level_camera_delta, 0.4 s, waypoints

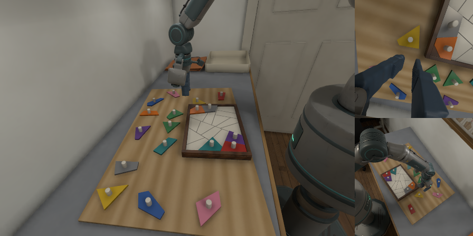R 9 351 678, 1 100 -1, -17 -1 -98, 23. Base. Camera 428, -5 59 81, 100 8 0

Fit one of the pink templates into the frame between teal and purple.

R447505586502557502500 B500500500
